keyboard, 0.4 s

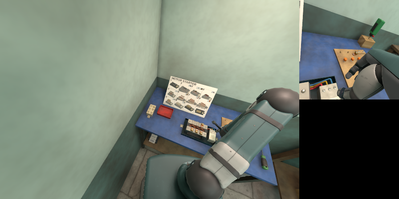R 539 828 358, -7 97 24, 93 -3 37, 15, tips 15 26 125, 15 68 126, 6 44 74. Base. Camera 956, 0 78 63, 100 0 0

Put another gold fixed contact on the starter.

> d67 f14 s31 i5 e13 j3
